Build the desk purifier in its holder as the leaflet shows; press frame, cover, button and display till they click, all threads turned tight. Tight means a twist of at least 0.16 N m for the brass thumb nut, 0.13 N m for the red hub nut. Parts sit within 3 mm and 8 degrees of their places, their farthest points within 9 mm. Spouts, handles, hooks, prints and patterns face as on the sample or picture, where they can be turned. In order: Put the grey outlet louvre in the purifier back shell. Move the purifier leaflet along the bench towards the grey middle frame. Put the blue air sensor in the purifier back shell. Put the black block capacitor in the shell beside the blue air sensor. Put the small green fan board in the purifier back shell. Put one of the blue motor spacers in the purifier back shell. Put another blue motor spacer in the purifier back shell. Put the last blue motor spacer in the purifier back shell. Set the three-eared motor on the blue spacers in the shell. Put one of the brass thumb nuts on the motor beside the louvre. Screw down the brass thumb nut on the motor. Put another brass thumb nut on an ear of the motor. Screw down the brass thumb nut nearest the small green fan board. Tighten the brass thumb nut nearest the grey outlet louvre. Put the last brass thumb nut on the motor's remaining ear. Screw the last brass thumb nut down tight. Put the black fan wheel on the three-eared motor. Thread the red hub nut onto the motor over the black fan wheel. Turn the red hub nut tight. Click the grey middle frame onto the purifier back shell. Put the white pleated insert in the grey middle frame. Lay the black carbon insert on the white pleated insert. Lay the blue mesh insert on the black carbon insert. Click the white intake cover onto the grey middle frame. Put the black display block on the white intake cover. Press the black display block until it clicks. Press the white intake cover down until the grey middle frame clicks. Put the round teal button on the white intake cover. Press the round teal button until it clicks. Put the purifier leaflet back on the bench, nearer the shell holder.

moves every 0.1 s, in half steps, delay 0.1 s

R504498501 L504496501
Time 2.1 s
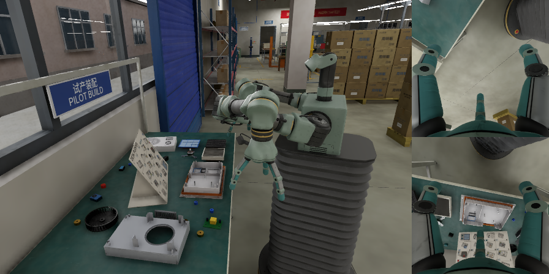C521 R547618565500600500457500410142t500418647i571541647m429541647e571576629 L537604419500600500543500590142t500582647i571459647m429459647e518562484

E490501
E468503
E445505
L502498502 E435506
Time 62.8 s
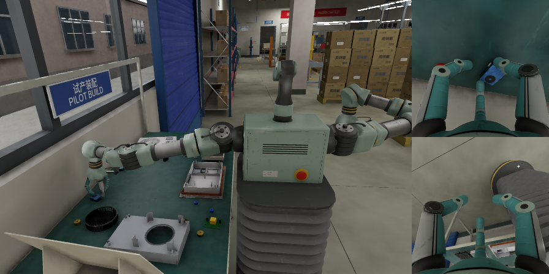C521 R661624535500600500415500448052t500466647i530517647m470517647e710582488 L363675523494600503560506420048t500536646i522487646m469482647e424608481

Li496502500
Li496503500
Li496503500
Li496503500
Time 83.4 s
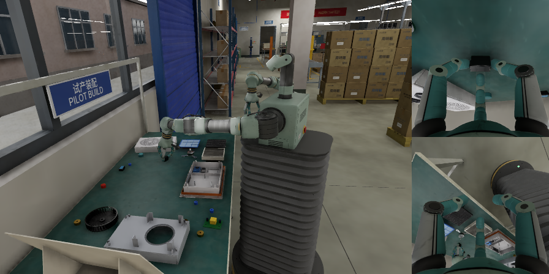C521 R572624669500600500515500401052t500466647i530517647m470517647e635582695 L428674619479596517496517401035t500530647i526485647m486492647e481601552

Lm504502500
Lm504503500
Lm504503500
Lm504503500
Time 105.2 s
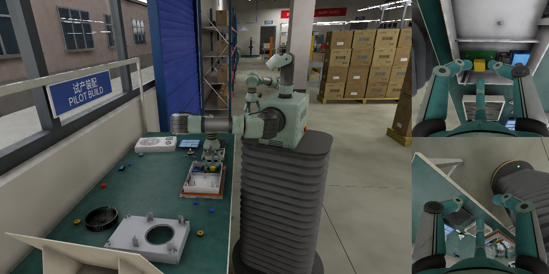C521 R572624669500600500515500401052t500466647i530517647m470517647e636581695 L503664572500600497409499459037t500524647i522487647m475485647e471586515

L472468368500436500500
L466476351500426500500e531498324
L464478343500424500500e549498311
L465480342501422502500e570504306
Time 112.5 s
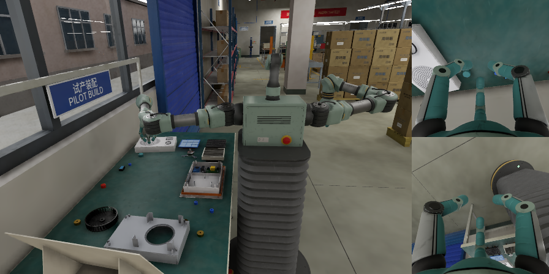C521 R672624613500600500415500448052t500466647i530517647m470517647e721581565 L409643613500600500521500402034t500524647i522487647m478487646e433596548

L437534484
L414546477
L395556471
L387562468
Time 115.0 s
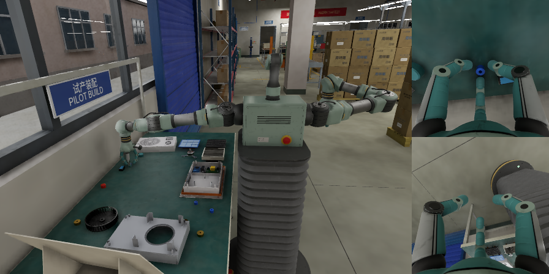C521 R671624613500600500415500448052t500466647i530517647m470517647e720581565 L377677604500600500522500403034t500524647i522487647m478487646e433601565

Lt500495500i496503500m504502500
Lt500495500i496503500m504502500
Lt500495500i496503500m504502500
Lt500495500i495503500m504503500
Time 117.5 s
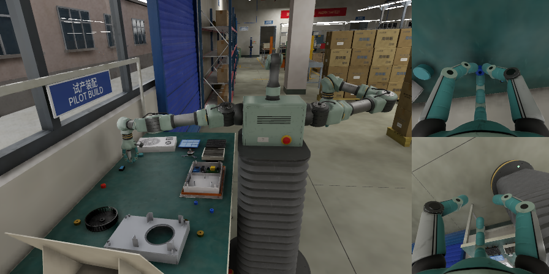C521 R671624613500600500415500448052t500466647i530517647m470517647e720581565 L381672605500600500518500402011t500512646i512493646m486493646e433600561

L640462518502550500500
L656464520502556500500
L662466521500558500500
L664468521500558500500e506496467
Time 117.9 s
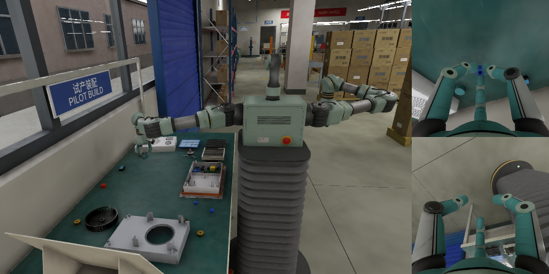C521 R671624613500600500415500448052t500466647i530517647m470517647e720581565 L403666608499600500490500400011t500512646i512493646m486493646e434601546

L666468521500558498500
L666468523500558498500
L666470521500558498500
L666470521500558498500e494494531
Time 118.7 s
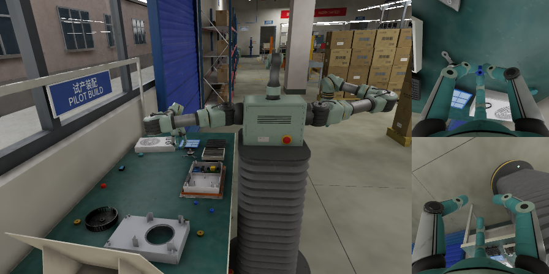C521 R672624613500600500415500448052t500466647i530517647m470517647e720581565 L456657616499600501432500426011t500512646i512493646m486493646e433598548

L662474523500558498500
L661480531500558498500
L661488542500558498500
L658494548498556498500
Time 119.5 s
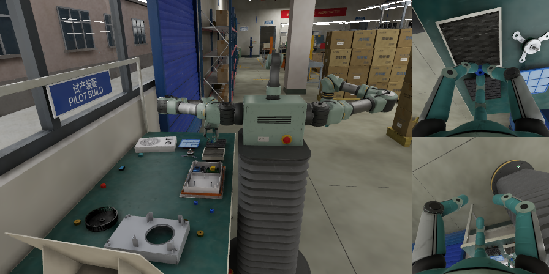C521 R672624613500600500415500448052t500466647i530517647m470517647e721581565 L508653629499600500402499482011t500512646i512493646m486493646e441586600

L658496550500556500500
L658496552500556500500
L658496552500556498500
L656498552500556498500
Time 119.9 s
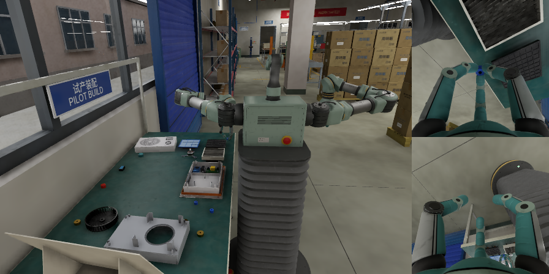C521 R672624613500600500415500448052t500466647i530517647m470517647e720582565 L534653638499600500401499514011t500512646i512493646m486493646e463582628

L656498552502556498500e657488589
L652498551502556498500
L648498549502554498500
L626498540502546498500
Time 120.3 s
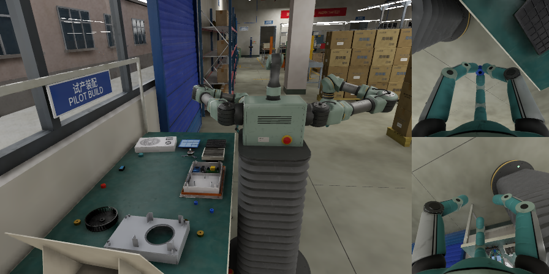C521 R672624613500600500415500448052t500466647i530517647m470517647e721581565 L556653646499600500408499540011t500512646i512493646m486493646e488580644

L599498532500536498500t499492496i491505495
L559496519502522500500
L527496509
L506496501502504500500
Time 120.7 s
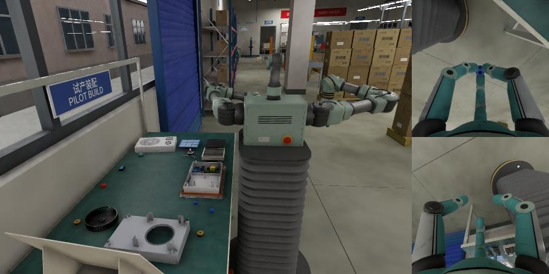C521 R672624613500600500415500448052t500466647i530517647m470517647e721581565 L575653652499600500420500560011t500512646i512493646m486493646e506579649

hold
L498498498500500498500
hold
B500499502
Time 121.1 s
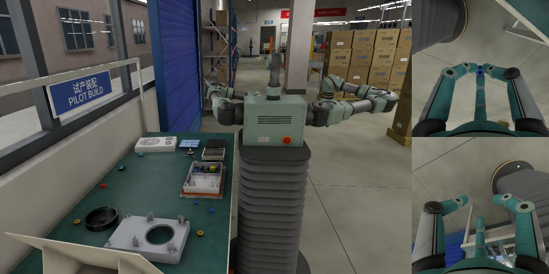C521 R672624613500600500415500448052t500466647i530517647m470517647e721581565 L576653653500600500421500561011t500512646i512493646m486493646e507579650

B497494512
B494485529
B491475546
B489467560
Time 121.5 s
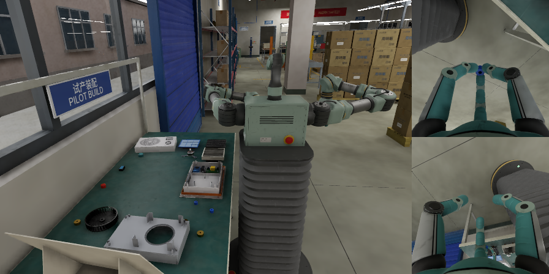C521 R671624616500600500417500444052t500466647i530517647m470517647e722581568 L573653651500600500418500557011t500512646i512493646m486493646e506579646

B487463568
B486461573
B487462571
B488465565
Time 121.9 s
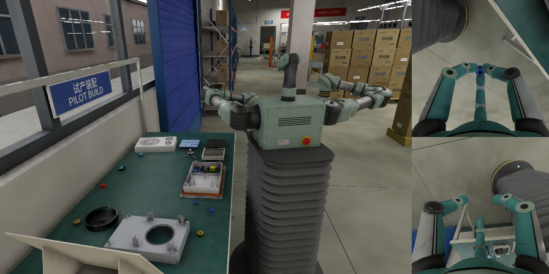C521 R671624626500600500430500429052t500466647i530517647m470517647e729581588 L568653641500600500408500540011t500512646i512493646m486493646e502579625

B490471554
B492478540
B496488523
Lt499493496i492504496m513506493 B499496510
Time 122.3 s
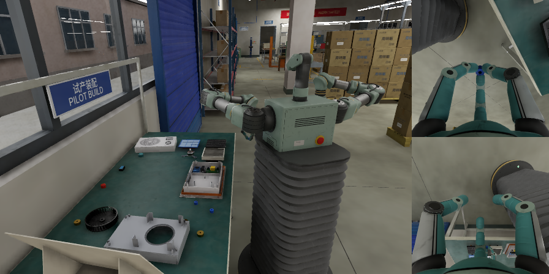C521 R669624634500600500441500420052t500466647i530517647m470517647e731581607 L565653634500600500404500527011t500512646i512493646m486493646e502579606

B500501508
B500503515
B499504525
B499505535
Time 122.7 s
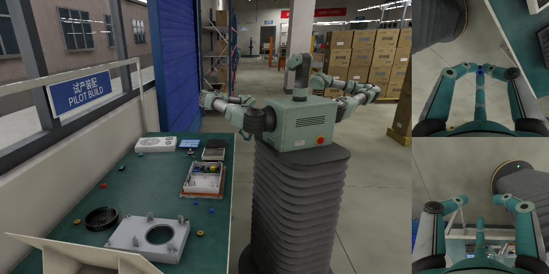C521 R664624636500600500443500418052t500466647i530517647m470517647e729581611 L560653633500600500403500523011t500512646i512493646m487492646e500579602

B498505543
B498506551
B498507558
B498508565
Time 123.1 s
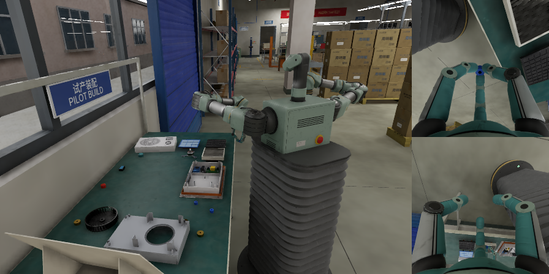C521 R650624641500600500454500411052t500466647i530517647m470517647e718581623 L547653625500600500401500511011t500512646i512493646m487492646e491579589

B497509571
B497509576
B497510581
B497510584
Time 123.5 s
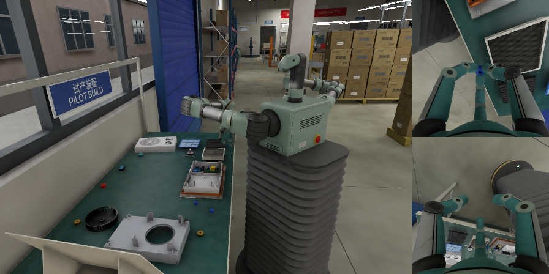C521 R623624645500600500473500404052t500466647i530517647m470517647e695581641 L526653609500600500400500490011t500512646i512493646m487492646e479579563

B496511586
B496511587
B496511588
B497510588
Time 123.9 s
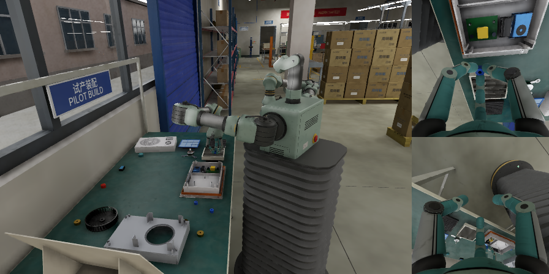C521 R592624643500600500498500400052t500466647i530517647m470517647e663581657 L506653584500600500406500467011t500512646i512493646m487492646e472579529

B497510586
B497510583
B497510580
B497509576
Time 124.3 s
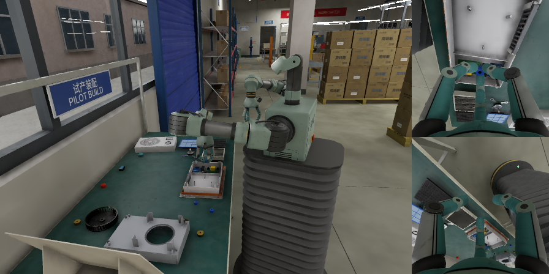C521 R562624634500600500522500402052t500466647i530517647m470517647e628581664 L494653556500600500417500445011t500512646i512493646m487492646e474579494

B497509571
B497508565
B498507558
B499506550
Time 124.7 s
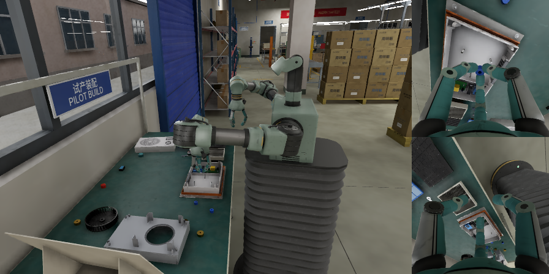C521 R540624621500600500541500409052t500466647i530517647m470517647e597581664 L488653531500600500429500429011t500512646i512493646m487492646e481579465

B499505542
B499504535
B499503526
Lt499493497m512507493 B499502517
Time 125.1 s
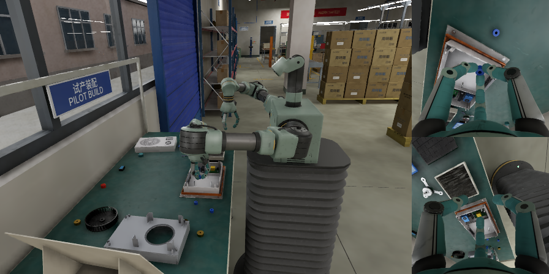C521 R529624612500600500551500414052t500466647i530517647m470517647e579581661 L487653517500600500438500422011t500512646i512493646m487492646e489579449

hold
hold
hold
hold
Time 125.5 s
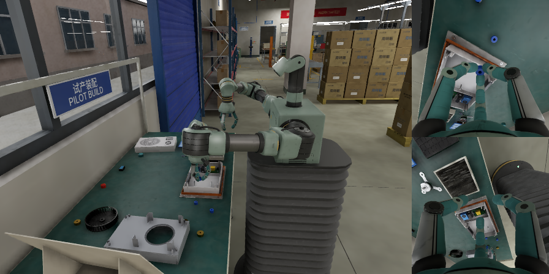C521 R527624610500600500553500415052t500466647i530517647m470517647e575581659 L488653514500600500439500421012t500513646i512493646m487493646e491579445

hold
hold
hold
hold
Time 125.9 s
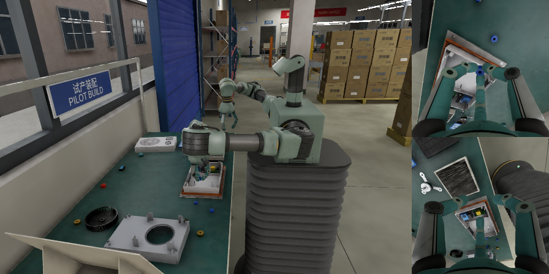C521 R527624611500600500553500415052t500466647i530517647m470517647e575581659 L488653514500600500439500421012t500513646i512493646m487493646e491579445

hold
L496502515
L490506535
L478514567
L471520592
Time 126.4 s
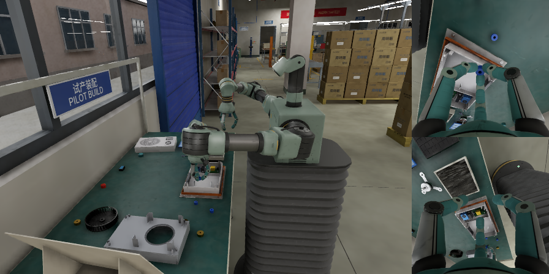C521 R527624610500600500553500415052t500466647i530517647m470517647e575581659 L487653516500600500439500421012t500513646i512493646m487493646e491579447

L467524605
L468526601
L479530571
L489532538
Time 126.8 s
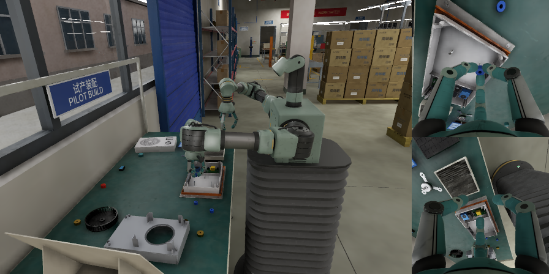C521 R527624611500600500553500415052t500466647i530517647m470517647e575581659 L482657530500600500439500421012t500513646i512493646m487493646e489583463

L497532510
L500528500
L502518498
hold
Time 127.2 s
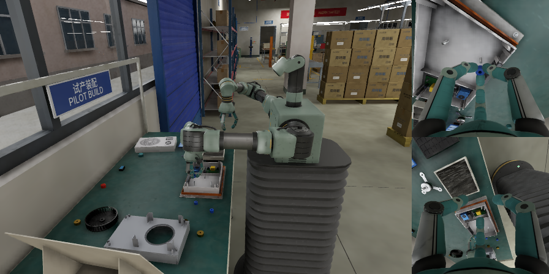C521 R527624610500600500553500415052t500466647i530517647m470517647e574581659 L480663537500600500439500421012t500513646i512493646m487493646e489587469

hold
L504498498
hold
hold
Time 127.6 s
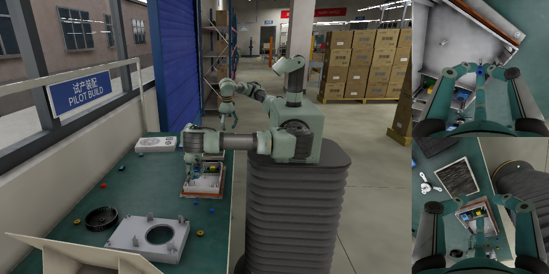C521 R527624611500600500553500415052t500466647i530517647m470517647e575581659 L480664537500600500439500421012t500513646i512493646m487493646e489588469

hold
hold
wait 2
L501498496t499492497m511507494
L503498494
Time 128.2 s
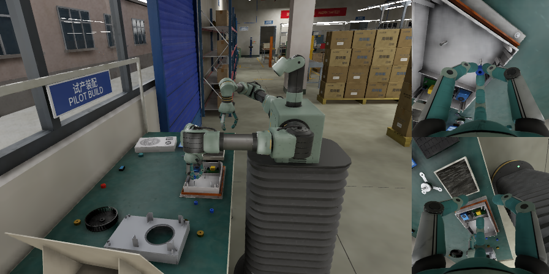C521 R527624611500600500553500415052t500466647i530517647m470517647e575581659 L480664537500600500439500421012t500513646i512493646m487493646e489588469

hold
hold
hold
L502498498
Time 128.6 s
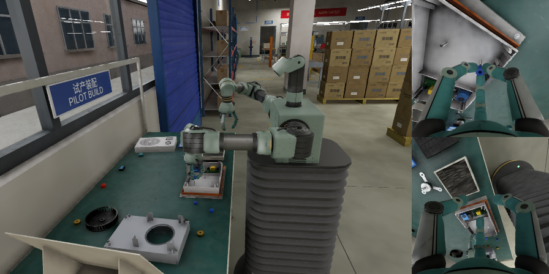C521 R527624610500600500553500415052t500466647i530517647m470517647e575581659 L480664536500600500439500421011t500512647i512493646m487493646e489588468

L502502498
L501506496
L501510496498500500500
L501512496
L501512496
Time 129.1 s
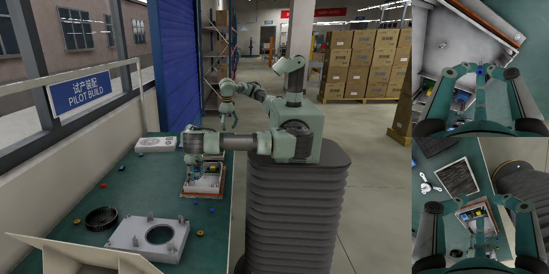C521 R527624611500600500553500415052t500466647i530517647m470517647e575581659 L480665536500600500439500421011t500512647i512493646m487493646e489589468

L501514496
L502512498
L502512498
L502512498
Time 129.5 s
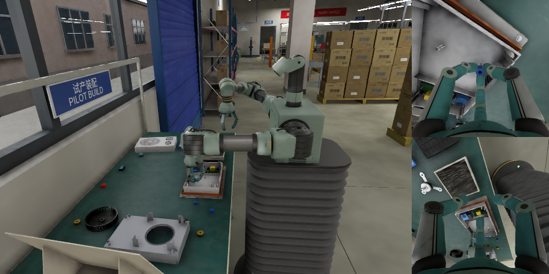C521 R527624611500600500553500415052t500466647i530517647m470517647e575581659 L480668536500600499439499421011t500512647i512493646m487493646e489590469

L502514498
L502496498
hold
hold
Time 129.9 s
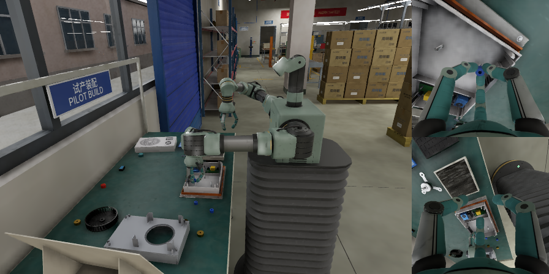C521 R527624610500600500553500415052t500466647i530517647m470517647e574581659 L480668536499600499439499420011t500512647i512493646m487493645e489591469

Lt499492495
hold
hold
L504488498
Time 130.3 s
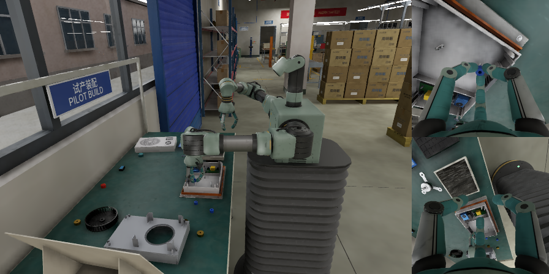C521 R527624611500600500553500415052t500466647i530517647m470517647e574581659 L480668536500600499439499421011t500512646i512493646m487493646e489590469

L504482498
L502480498
hold
hold
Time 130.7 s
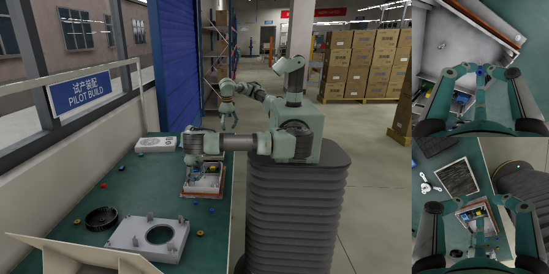C521 R527624611500600500553500415052t500466647i530517647m470517647e574581659 L480666536500600499439499421011t500512646i512493646m487493646e489589469

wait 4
L502500498t499492496i491505495m511506494
L502504500502500500500t499493496
L502510500t499493496
L500512500t499493497
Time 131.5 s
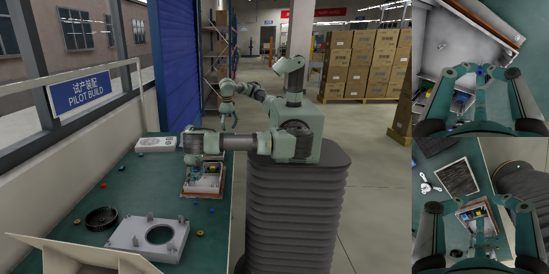C521 R527624611500600500553500415052t500466647i530517647m470517647e575581659 L480666536500600499439499421011t500512646i512493646m487493646e489589469

L500512498502500500500
L500512498
L502512498
L502514498
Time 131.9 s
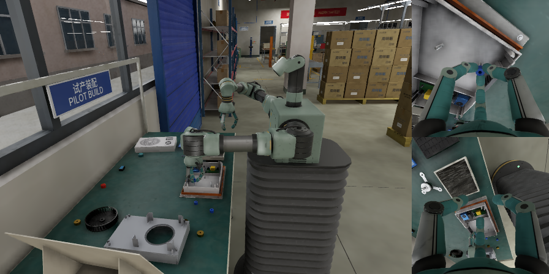C521 R527624611500600500553500415052t500466647i530517647m470517647e575581659 L480668536500600500439500421012t500513646i512493646m487493646e489591468

L502514498
L502514498
L502512498
L502512498
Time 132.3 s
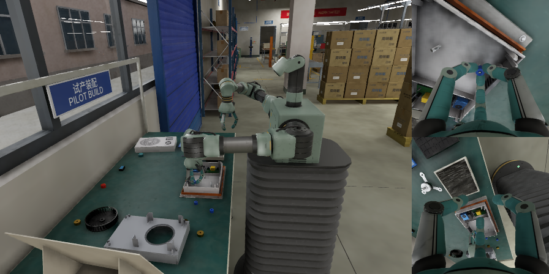C521 R527624611500600500553500415052t500466647i530517647m470517647e575581659 L480671536500600500439500421011t500513646i512493646m487493646e489593469

L502512498
L502512498
L502512498
hold
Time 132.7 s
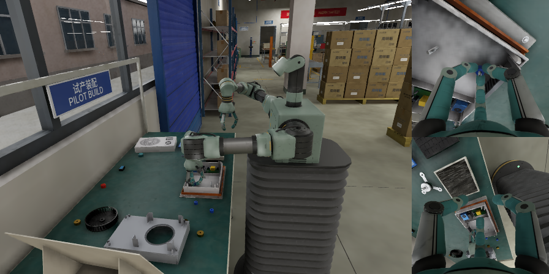C521 R527624611500600500553500415052t500466647i530517647m470517647e575581659 L480673536500600500439500421011t500513646i512493646m487493646e489595469

hold
L502498498500500500500
hold
hold
Lt499495498i495503498m507504497
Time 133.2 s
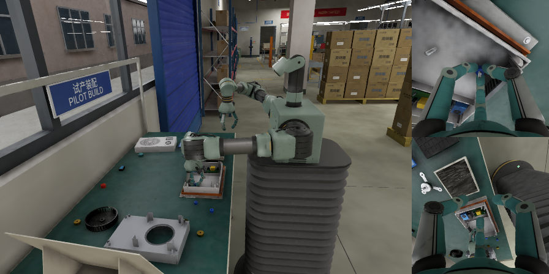C521 R527624611500600500553500415052t500466647i530517647m470517647e574581659 L480674536500600500439500421011t500512646i512493646m487493646e489595469

Lt500499500i499500500m501501500
Lt500501500i501499500m499499500
Lt500503500i502499500m498499500
Lt500504500i503498500m497498500
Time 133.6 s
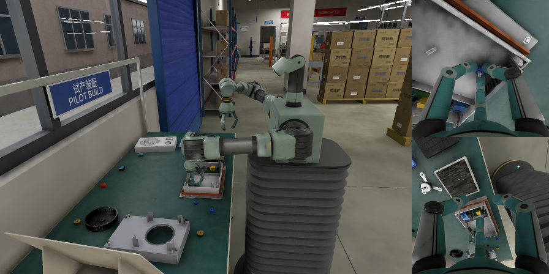C521 R527624610500600500553500415052t500466647i530517647m470517647e574581659 L480674536500600500439500421014t500514646i513492646m485492646e489595469

Lt500504500i504498500m497498500
Lt500504500m496498500
Lt500504500i503498500
Li503499500
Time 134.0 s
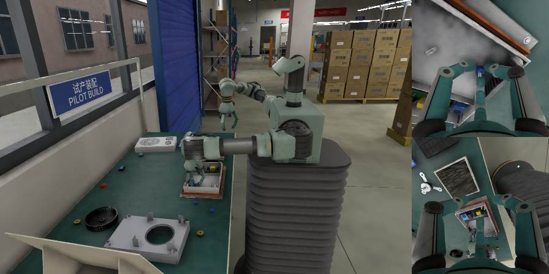C521 R527624611500600500553500415052t500466647i530517647m470517647e574581659 L480674536500600500439500421022t500518646i516491646m482490646e489595469

Lm498499500
Li501500500
Li499500500
Lt500501500i500499500m500499500
Lt500498499i496502498m505502498
Lt500494498i492504497m509505497
Lt500493497i490505496m510506496
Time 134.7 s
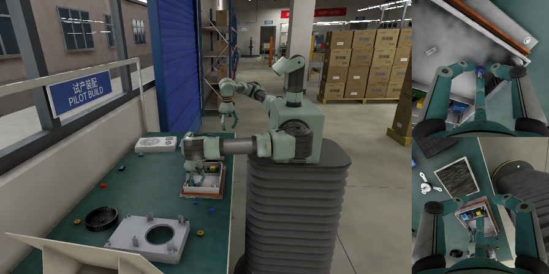C521 R527624611500600500553500415052t500466647i530517647m470517647e574581659 L480675536500600500439500421022t500519645i516491645m483490645e489595469

Lt500503502i503498502m497499502
L504484498t500506503i506496503m495497503
L502466498t500507503i507496503m495496503
L501446494t500503501i503498501m498498501
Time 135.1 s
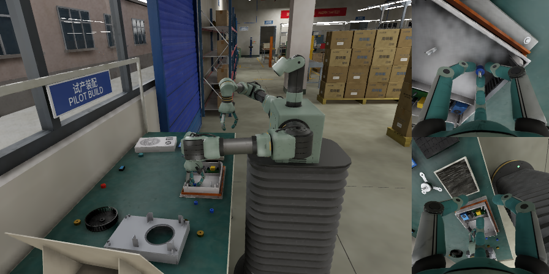C521 R527624611500600500553500415052t500466647i530517647m470517647e575581659 L480674536500600500439500421023t500519646i517490646m483490646e489595469

L503434490t500503500i502499500m498499500
L504434465500494500500t500504500i503499500m497498500
L504438437500486500500t500503500
L504442401500478500500i502499500m498499500
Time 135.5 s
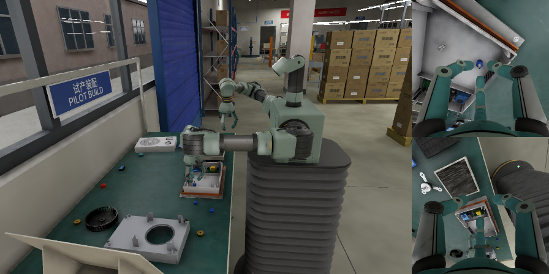C521 R527624611500600500553500415052t500466647i530517647m470517647e575581659 L480664534500600500440500420031t500524647i520489647m480488647e489589467

L505446378500472500500
L505462362500470500500
L505486356500470500500
L505510358500470500500
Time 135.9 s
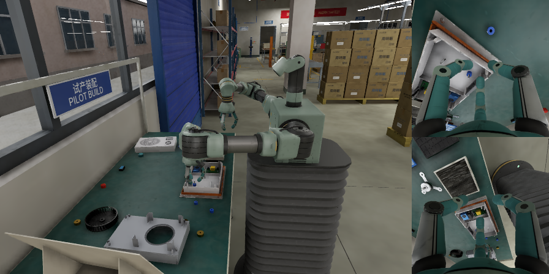C521 R527624610500600500553500415052t500466647i530517647m470517647e574581659 L480656515500600501453500412033t500525647i521488647m479488647e490583449

L506528364500472500500
L506530386500476500500
L503526413498482500500
L504514447498488500500
